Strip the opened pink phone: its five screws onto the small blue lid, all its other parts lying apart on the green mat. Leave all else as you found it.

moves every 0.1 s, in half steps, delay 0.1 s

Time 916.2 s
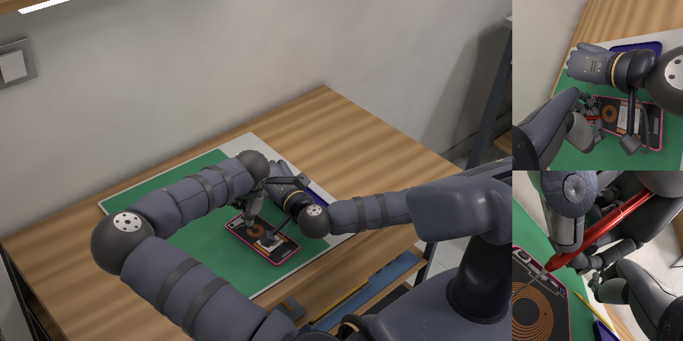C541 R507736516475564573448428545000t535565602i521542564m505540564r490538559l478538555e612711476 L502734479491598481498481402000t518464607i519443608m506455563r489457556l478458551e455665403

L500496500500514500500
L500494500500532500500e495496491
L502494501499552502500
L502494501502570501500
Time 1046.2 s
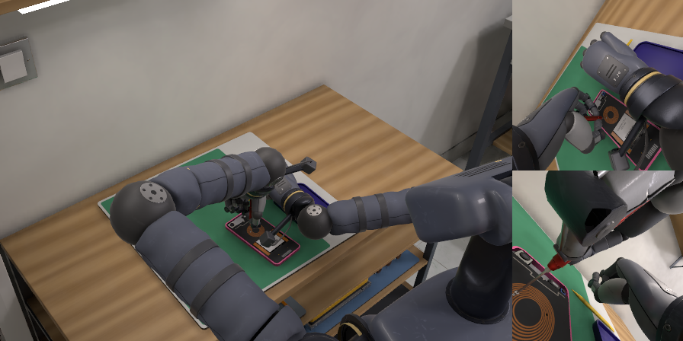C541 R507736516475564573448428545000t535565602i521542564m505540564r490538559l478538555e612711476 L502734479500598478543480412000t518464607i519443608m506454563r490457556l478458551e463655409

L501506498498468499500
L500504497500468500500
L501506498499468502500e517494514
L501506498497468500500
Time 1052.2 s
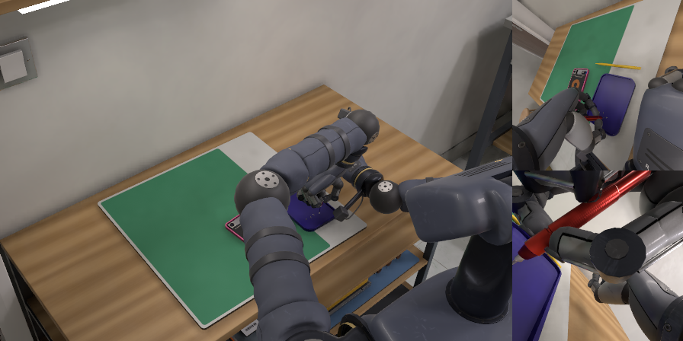C541 R547736535475564573448428545000t535565602i521542564m505540564r490538559l478538555e650704476 L542734495522597492597479507000t518464607i519443608m506455563r490457556l478458551e507675438

L495504506
L494506508
L494504508
L494500508
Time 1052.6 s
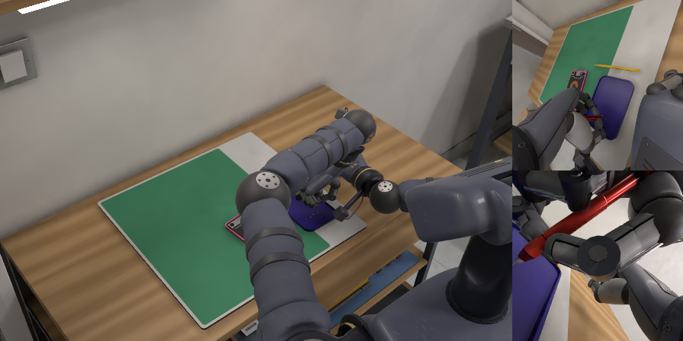C541 R547736535475564573448428545000t535565602i521542564m505540564r490538559l478538555e650704476 L541735496522597492597479507000t518464607i519443608m506455563r490457556l478458551e507676438

L494500508
L495496506
L496492505
L497488503
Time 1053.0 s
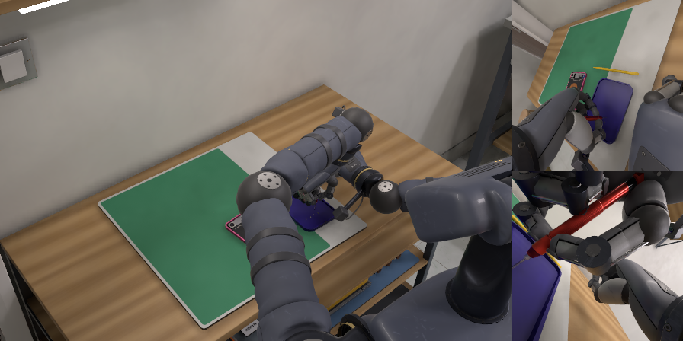C541 R547736535475564573448428545000t535565602i521542564m505540564r490538559l478538555e650704476 L540735498522597492597479507000t518464607i519443608m506455563r490457556l478458551e508676438

L499486502
L500486500
L500490500
hold
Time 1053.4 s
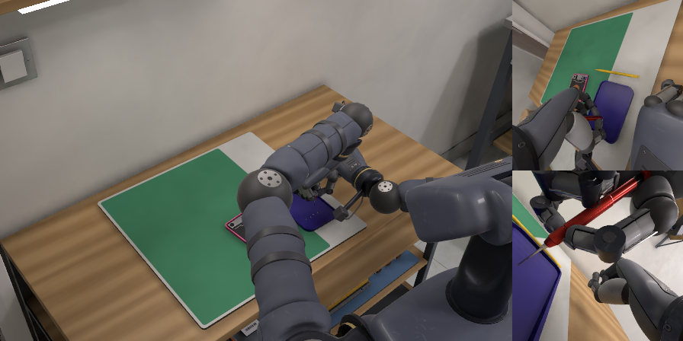C541 R547736535475564573448428545000t535565602i521542564m505540564r490538559l478538555e650704476 L540732498522597492597479507000t518464607i519443608m506455563r490457556l478458551e508674438

hold
hold
L497490500500532500500
L493482499500564500500
L478486495500576500500
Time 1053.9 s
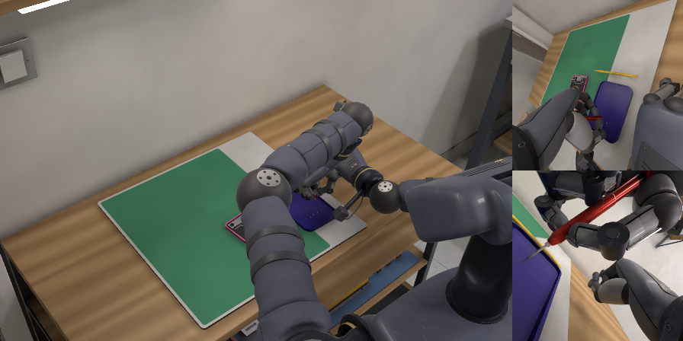C541 R547736535475564573448428545000t535565602i521542564m505540564r490538559l478538555e650704476 L539731498521597490598479498000t518464607i519443608m506455563r490457556l478458551e506673438

L464494491500578500500
R496498499 L456498490500578500500
R491494498 L455500491500578500500
R485492496 L456500490500578500500
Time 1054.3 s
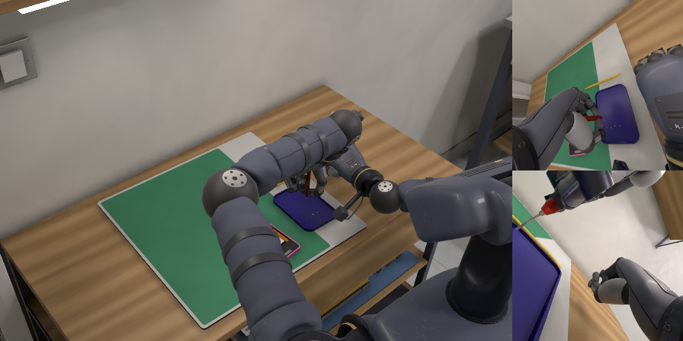C541 R547736535475564573448428545000t535565602i521542564m505540564r490538559l478538555e650704476 L532730497511597480580479444000t518464607i519443608m506455563r490457556l478458551e491670433

R478494495 L458498488500580500500
R471496494 L458500488500580500500
R465496492 L455500489500580500500
R458496488 L455500489498580499500
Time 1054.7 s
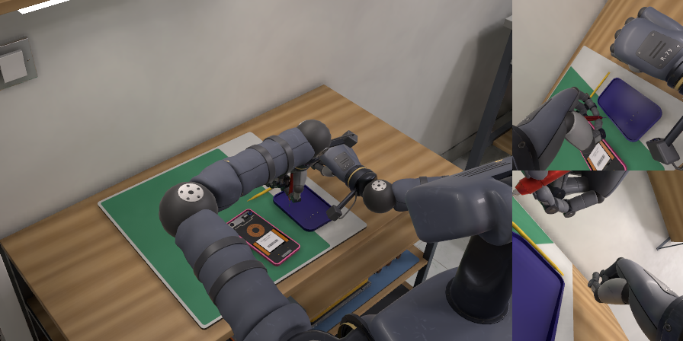C541 R542735534475564573448428545000t535565602i521542564m505540564r490538559l478538555e646704477 L522730494498597477534479408000t518464607i519443608m506455563r490457556l478458551e475671425

R453498487e457500508 L456500487498578499500
R451498488 L456500487500578500500
R449496486 L456498487500580500500
R445498485 L456500487500580500500e468514466
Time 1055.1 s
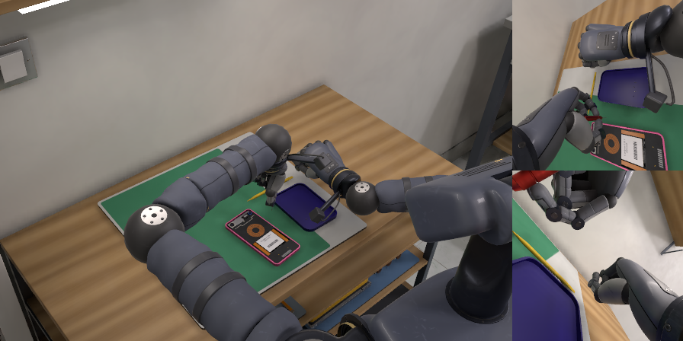C541 R532734532475564573448428545000t535565602i521542564m505540564r490538559l478538555e637705478 L512729492485597482477479405000t518464607i519443608m506455563r490457556l478458551e463675415

R443500487 L456500487500580500500
R445500485e446504499 L456500487500576500500
R446502484e447502498 L461500488500572500500
R449502486e449504496 L474502491500570500500
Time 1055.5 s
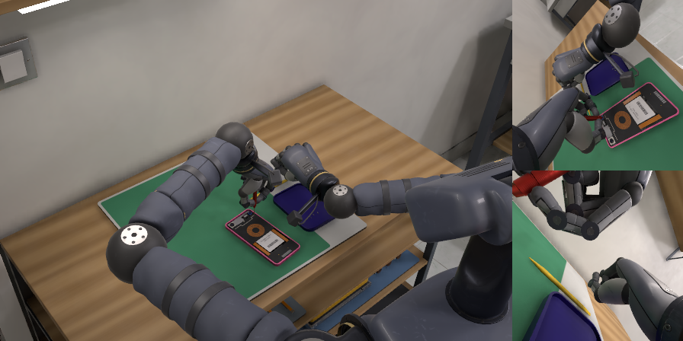C541 R520734529475564573448428545000t535565602i521542564m505540564r490538559l478538555e625707478 L502730489478597493428479434000t518464607i519443608m506455563r490457556l478458551e457679409

R452502489e453504495 L488508495500572500500
R458502491 L497512500500574500500
R464502491 L500512500500568500500
R469504490 L501510498502538501500
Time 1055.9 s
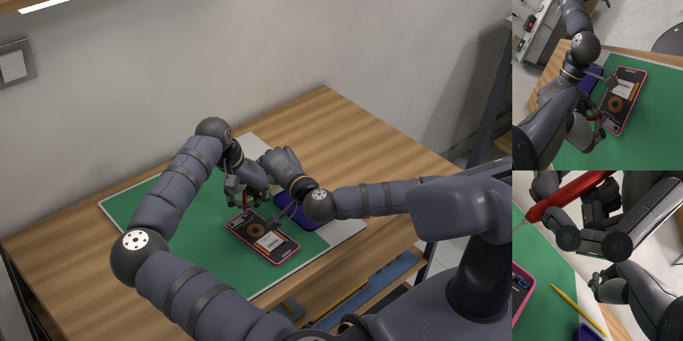C541 R509735526475564573448428545000t535565602i521542564m505540564r490538559l478538555e615708477 L499731489478597505404479480000t518464607i519443608m506455563r490457556l478458551e459682411

R475504492 L500506500502506501500
R484504494 L500504500499490502500
R490504497 L500502500500486500500
L500502500500484500500
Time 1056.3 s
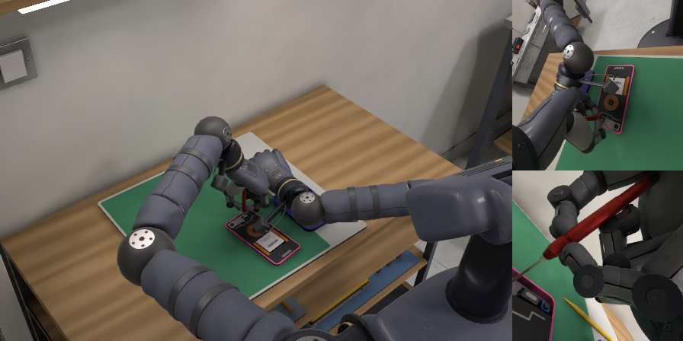C541 R504736525475564573448428545000t535565602i521542564m505540564r490538559l478538555e609709476 L499733489478597508403479493000t518464607i519443608m506455563r490457556l478458551e461684413

L500500500500484500500
L500500500500486500500
L500500500500490500500
L500500500500494500500
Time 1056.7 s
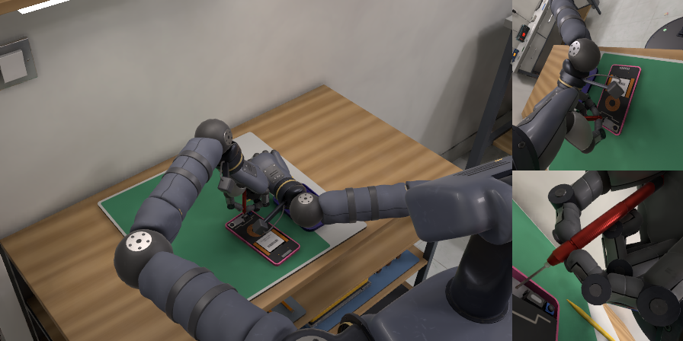C541 R503736525475564573448428545000t535565602i521542564m505540564r490538559l478538555e609709475 L499733489478597506404479482000t518464607i519443608m506455563r490457556l478458551e460684411

hold
hold
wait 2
L500502500
L500504500500498500500
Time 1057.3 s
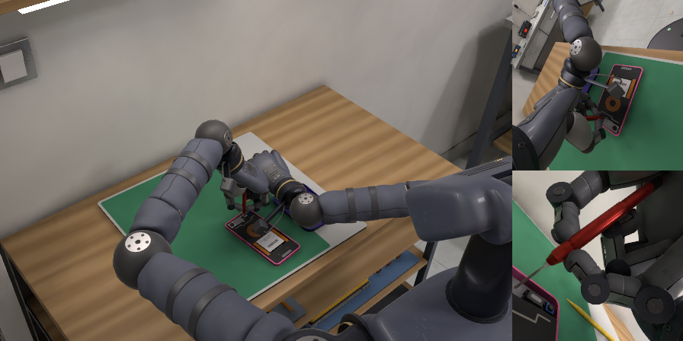C541 R503736525475564573448428545000t535565602i521542564m505540564r490538559l478538555e609709475 L499733489478597505404479480000t518464607i519443608m506455563r490457556l478458551e459684411

L500504500500496500500
L500502500500494500500
L500502500500494500500
L500502500500496500500
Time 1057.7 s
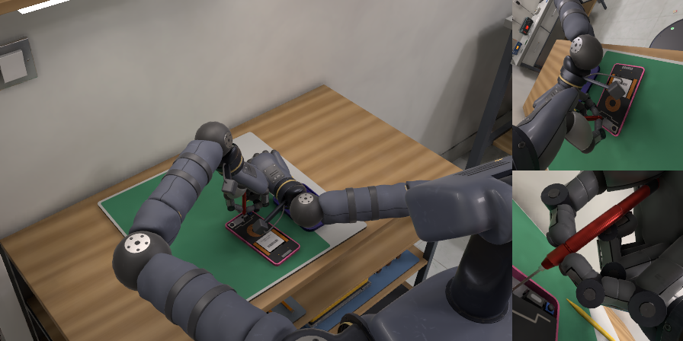C541 R503736525475564573448428545000t535565602i521542564m505540564r490538559l478538555e609709475 L498734489477597504405479476000t518464607i519443608m506455563r490457556l478458551e459684411

L500502500500496500500
L500502500500496500500
L500502500500496500500
L500502500500496500500
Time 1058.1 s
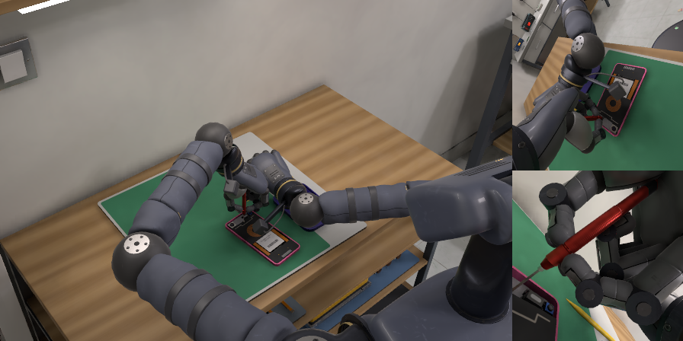C541 R503736525475564573448428545000t535565602i521542564m505540564r490538559l478538555e609709475 L498734489477597504406479473000t518464607i519443608m506455563r490457556l478458551e459684410

hold
hold
hold
L500504500500496500500
L500504500500490500500
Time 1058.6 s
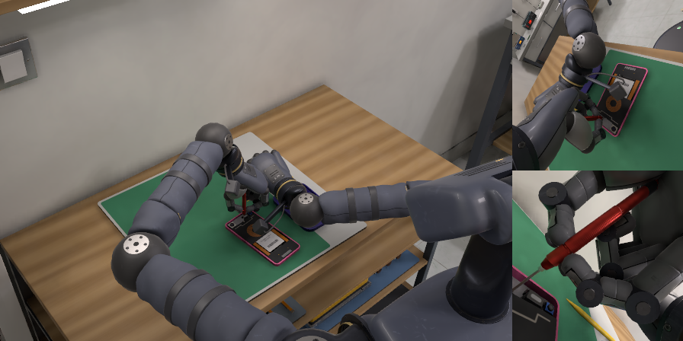C541 R503736525475564573448428545000t535565602i521542564m505540564r490538559l478538555e609709475 L498734489477597503406479472000t518464607i519443608m506455563r490457556l478458551e459684410

L498504499500486500500e494494492
L498506499500482500500
L498506499500476500500
L497506500500472500500
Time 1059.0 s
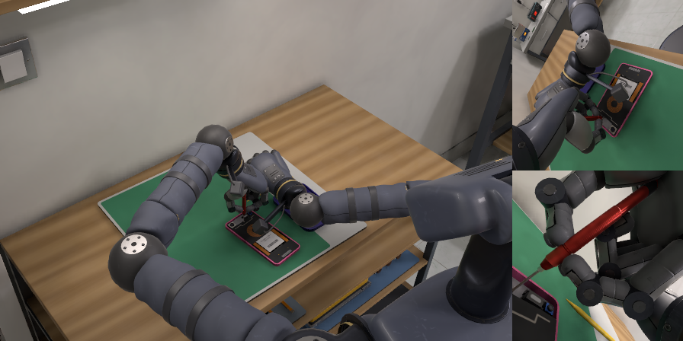C541 R503736525475564573448428545000t535565602i521542564m505540564r490538559l478538555e609709475 L498734489477597501410479463000t518464607i519443608m506455563r490457556l478458551e458683409

L497506500500470500500
L497506500500470500500
L497506500500470500500
L497506500499470502500
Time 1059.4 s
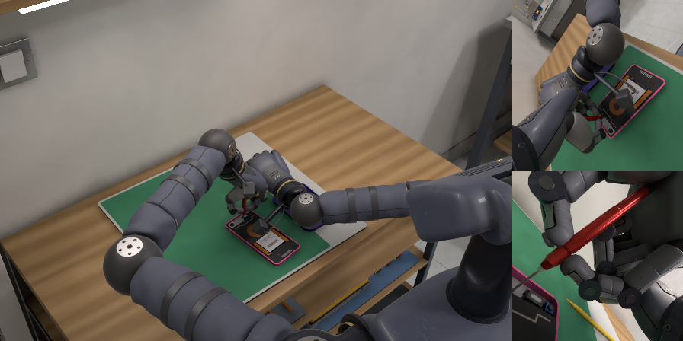C541 R503736524475564573448428545000t535565602i521542564m505540564r490538559l478538555e609709475 L498734489478597497420480444000t518464607i519443608m506455563r490457556l478458551e456683407

L498506499499472502500e497486497
L497506500500472500500
L497506500500470500500
L498506499500470500500
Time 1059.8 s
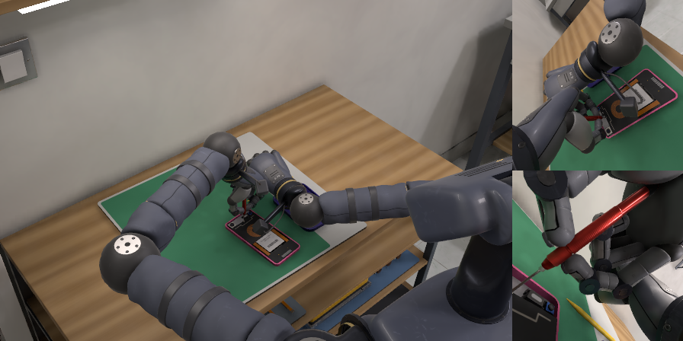C541 R503736524475564573448428545000t535565602i521542564m505540564r490538559l478538555e609709475 L498734488479597492433479428000t518464607i519443608m506455563r490457556l478458551e455680406

L498506499500470500500
L498506499500470500500
L498506499499470502500
L497506500499470502500
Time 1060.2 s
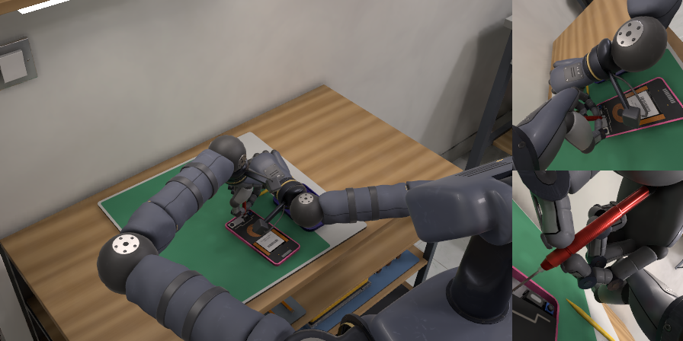C541 R503736524475564573448428545000t535565602i521542564m505540564r490538559l478538555e609709475 L498734488481597488451480415000t518464607i519443608m506455563r490457556l478458551e455679405

L497506500500470500500
L498506499500470500500
L498506499500470500500
L498506499499472502500e505492507
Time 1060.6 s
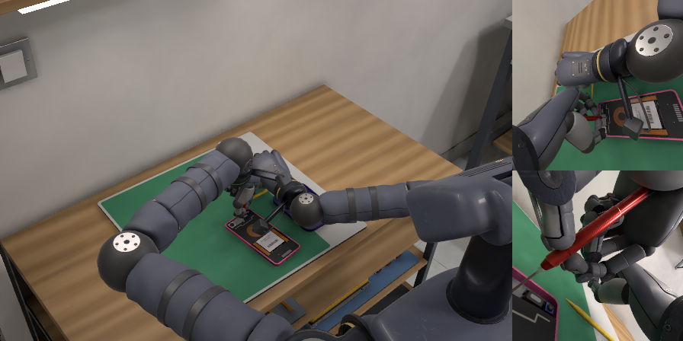C541 R503736524475564573448428545000t535565602i521542564m505540564r490538559l478538555e609709476 L498734488485597484471480406000t518464607i519443608m506455563r490457556l478458551e455678406

L498504499497472500500
L498506499500472500500
L498506499500476500500
L500504500499484502500
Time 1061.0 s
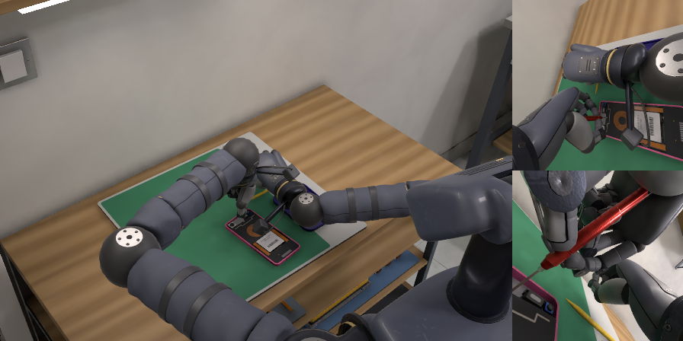C541 R503736525475564573448428545000t535565602i521542564m505540564r490538559l478538555e609709475 L498734488489597481491480402000t518464607i519443608m506455563r490457556l478458551e456677407

L500506500499492502500
hold
hold
hold
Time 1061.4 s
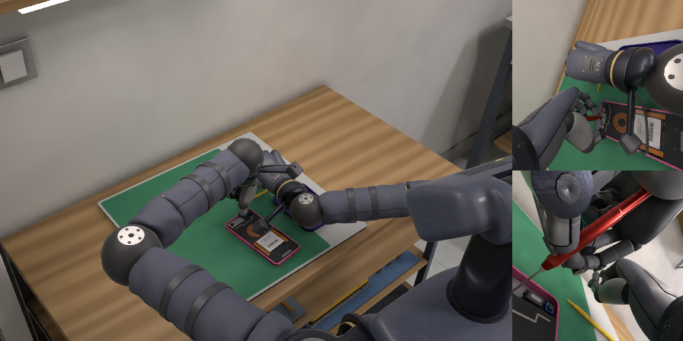C541 R503736524475564573448428545000t535565602i521542564m505540564r490538559l478538555e609709475 L498734488490597480499480402000t518464607i519443608m506455563r490457556l478458551e456677407

hold
L498504499500494500500
L498506499498490499500
L498506499498484499500t499492496i501506497
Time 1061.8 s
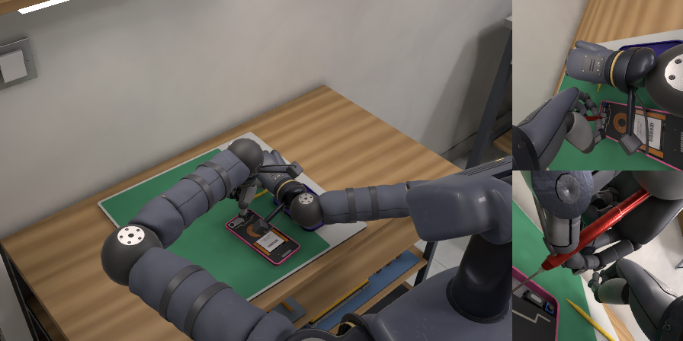C541 R503736524475564573448428545000t535565602i521542564m505540564r490538559l478538555e609709475 L498734488490597480500480402000t518464607i519443608m506455563r490457556l478458551e456677407

L500506500499480502500
L500506500499474502500e508492509
L498504499500470500500
L498504499500468500500
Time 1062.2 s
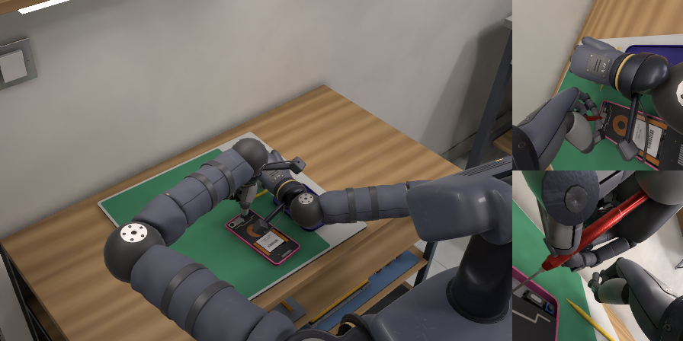C541 R503736524475564573448428545000t535565602i521542564m505540564r490538559l478538555e609709475 L498734488493597478515479403000t517464607i519443608m506454563r490457556l478458551e457676409

L498506499500468500500
L500504497499468502500
L500504497497468500500
L500506500499468502500
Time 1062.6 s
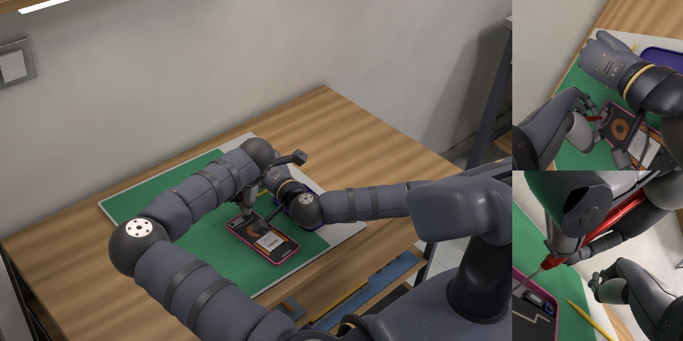C541 R503736525475564573448428545000t535565602i521542564m505540564r490538559l478538555e609709476 L498734487499597478537480409000t517464607i519443608m506454563r490457556l478458551e459676411

L500506497500468500500
L500504497500468500500
L498504499497468500500e514492514
L500506497497468500500
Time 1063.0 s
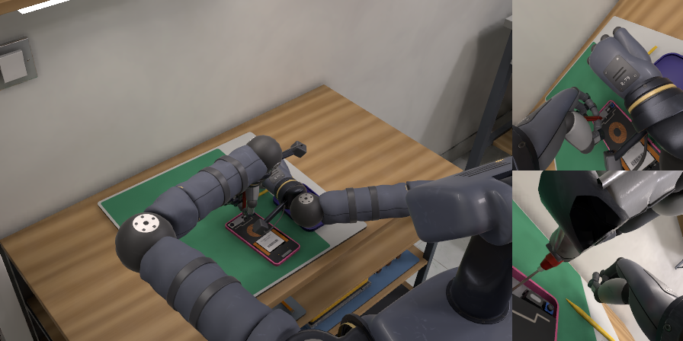C541 R503736525475564573448428545000t535565602i521542564m505540564r490538559l478538555e609709476 L498734487504598478557480421000t517464607i519443608m506454563r490457556l478458551e461676413

L501504498500468500500
L501504498500468500500
L500506497499468502500
L501504498497468500500
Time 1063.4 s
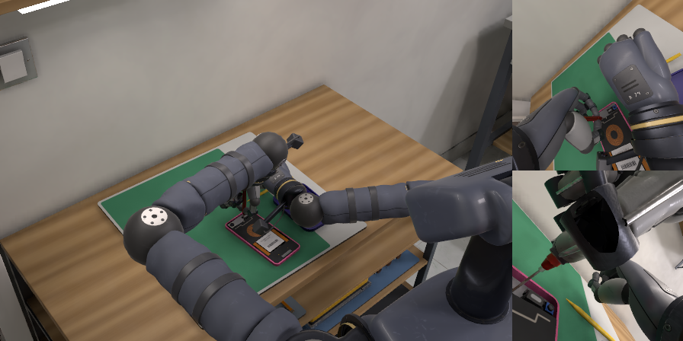C541 R503736525475564573448428545000t535565602i521542564m505540564r490538559l478538555e609709476 L499734487510597480574479436000t516464607i519443608m506454563r490457556l478458551e464675416

L501504498498468499500
L500506497500468500500
L501504498500468500500t503492496
L501504498497468500500
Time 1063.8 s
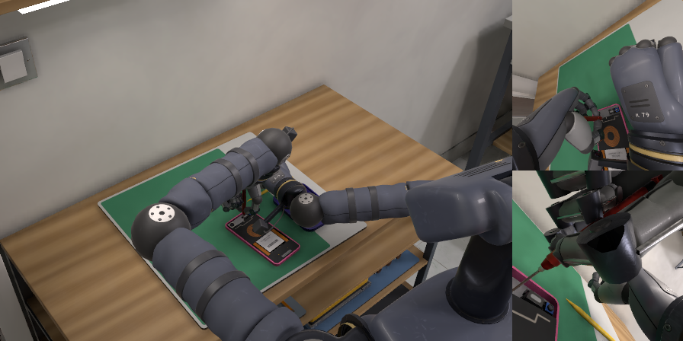C541 R503736525475564573448428545000t535565602i521542564m505540564r490538559l478538555e609709476 L499734487514597483587479456000t516464607i519443608m506454563r490457556l478458551e467676418

L501506498497468500500
L501506498500468500500e512502510
L501504498500468500500
L501504498500468500500
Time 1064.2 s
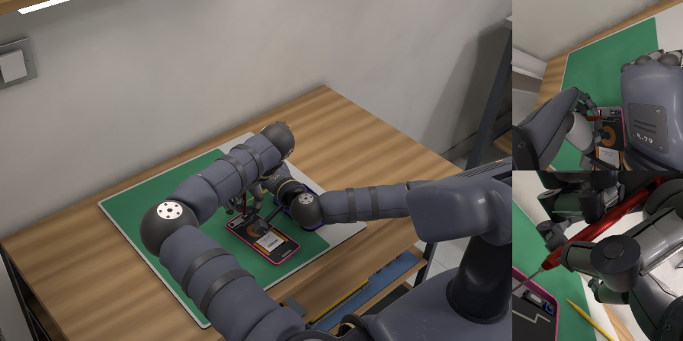C541 R503736524475564573448428545000t535565602i521542564m505540564r490538559l478538555e609709476 L499734487518597487596479481000t518464607i519443608m506455563r490457556l478458551e470676421

L503506500498468499500e517494514
L501506498498468499500e515482510
Re499496502 L501504498499468502500
L503504500499468502500e517490511
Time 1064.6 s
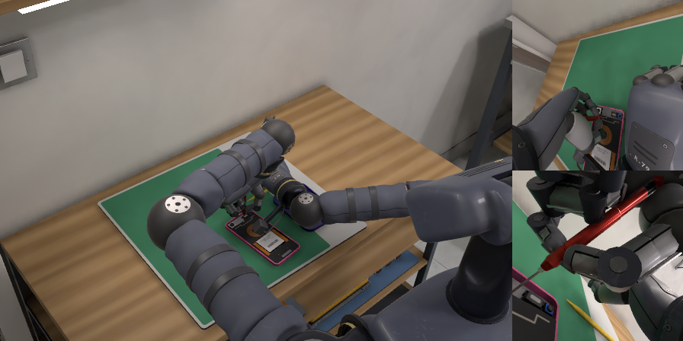C541 R503736524475564573448428545000t535565602i521542564m505540564r490538559l478538555e609709476 L499734487521597491598479501000t518464607i519443608m506455563r490457556l478458551e472674423

L500506500498468499500e515488510
L500506500498476499500
L500504500500484500500
L500504500500490500500
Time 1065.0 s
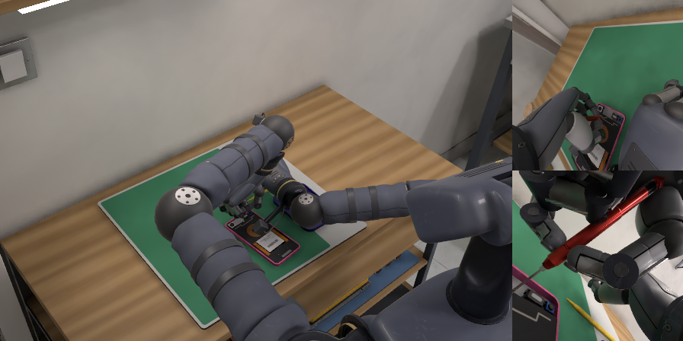C541 R503736524475564573448428545000t535565602i521542564m505540564r490538559l478538555e609709476 L500734487522597495595479522000t518464607i519443608m506455563r490457556l478458551e475672425

hold
hold
hold
L500500500e503494503
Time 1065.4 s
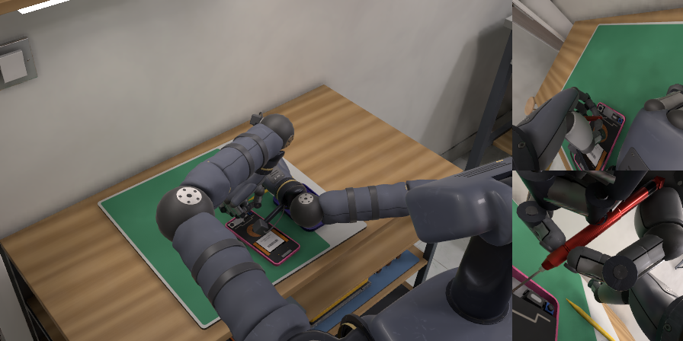C541 R503736524475564573448428545000t535565602i521542564m505540564r490538559l478538555e609709476 L500734487522597496594479526000t518464607i519443608m506455563r490457556l478458551e475673425

L500496500500502500500e501484498
L500496500500514500500e500478497
L500494500500532500500
L498494499500552500500
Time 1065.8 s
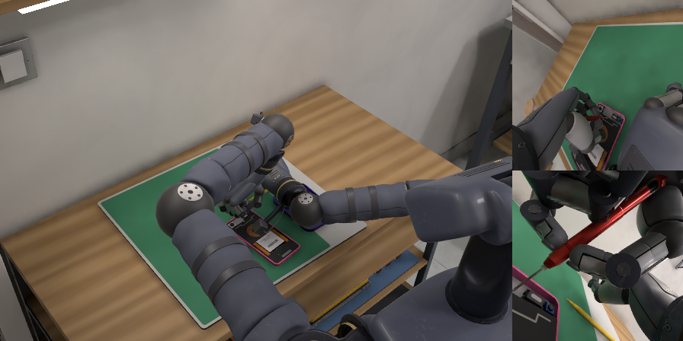C541 R503736525475564573448428545000t535565602i521542564m505540564r490538559l478538555e609709476 L500734487522597495595479522000t518464607i519443608m506455563r490457556l478458551e476670425

L497494500500570500500e475484480
L497498503500586500500
L499500502500594500500
L499498502500596500500
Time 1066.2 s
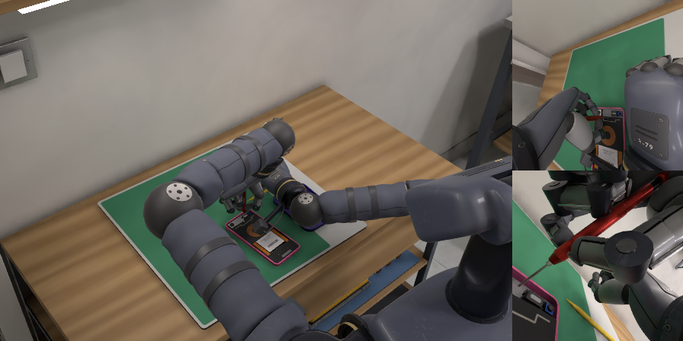C541 R503736525475564573448428545000t535565602i521542564m505540564r490538559l478538555e609709476 L499733487517597485594479473000t518464607i519443608m506455563r490457556l478458551e471667421

L499498502500598500500
L499500502500598500500
L500500503500598500500
L500500503500598500500e470510467
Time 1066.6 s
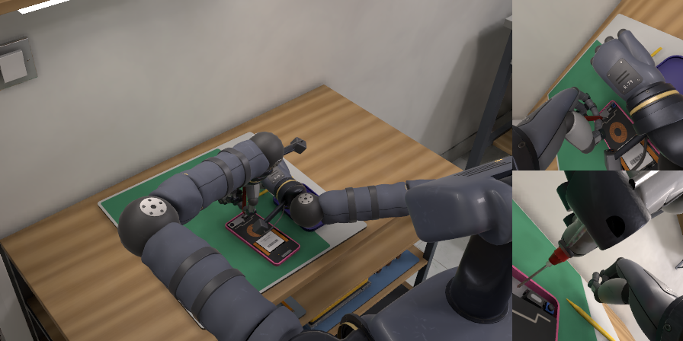C541 R503736525475564573448428545000t535565602i521542564m505540564r490538559l478538555e609709476 L498733487502597477551479417000t518464607i519443608m506455563r490457556l478458551e462668413

L502500501500598500500
L502500501501598498500
L500500503501598498500e486522486
L502500501500598500500
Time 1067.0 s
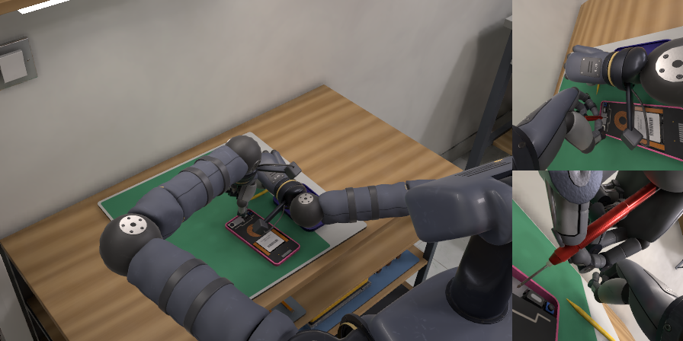C541 R503736525475564573448428545000t535565602i521542564m505540564r490538559l478538555e609709476 L498733488486597482482479404000t518464607i519443608m506455563r490457556l478458551e456671407

L503500503500600500500
L503502500500600500500
L503502500500598500500e518522522
L503502500500586500500
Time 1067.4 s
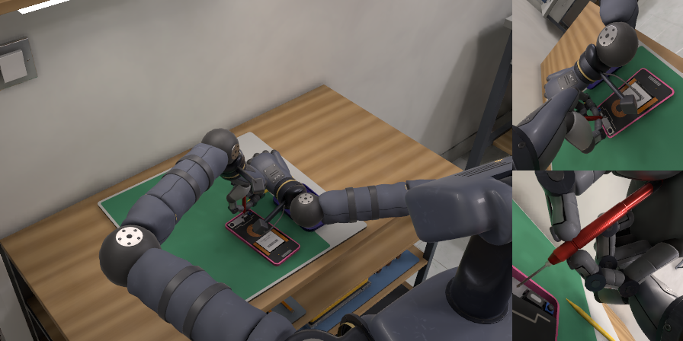C541 R503736525475564573448428545000t535565602i521542564m505540564r490538559l478538555e609709476 L498733489478597495422479442000t518464607i519443608m506455563r490457556l478458551e456678407

L503500500500572500500
L501502498500554500500
L500502500502536501500
hold
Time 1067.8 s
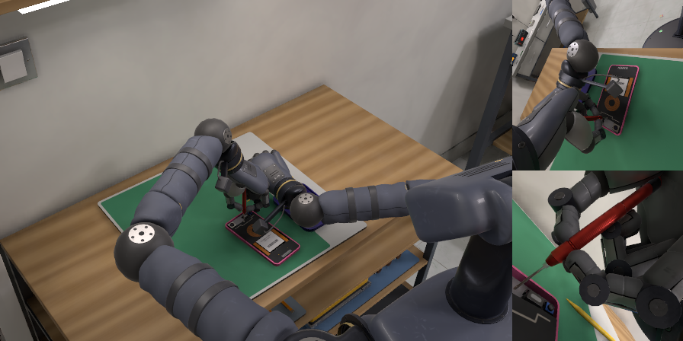C541 R503736525475564573448428545000t535565602i521542564m505540564r490538559l478538555e609709476 L499733489479597508403480491000t518464607i519443608m506455563r490457556l478458551e460681412

L500502500
L500502500500494500500
L500502500500490500500
L498502499500488500500
